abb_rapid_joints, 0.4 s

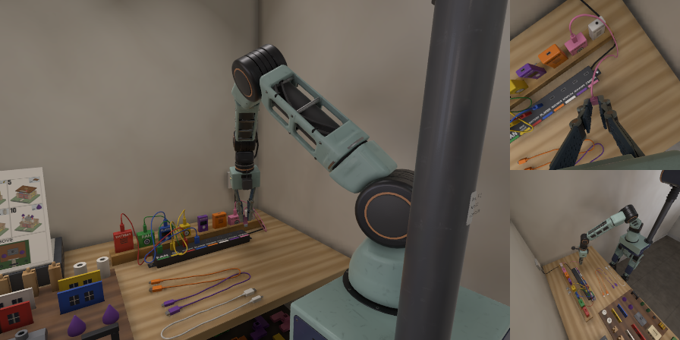R joints -18 48 -39 89 33 44 -7, 623 -110 132, 16 -12 -98, -40 -91 4, 16. Torso joints 434. Camera -192 448 518, 78 -58 -22, -59 -80 0
MoveAbsJ [-17.6,47.7,-38.6,89.0,33.1,43.9,-7.3], vmax, fine, tool0;
g_MoveTo 16.0;
Set_torso [433.9];

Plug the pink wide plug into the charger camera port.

MoveAbsJ [-1.4,40.3,-15.6,102.4,43.6,9.9,-35.0], vmax, fine, tool0;
g_MoveTo 0.0;
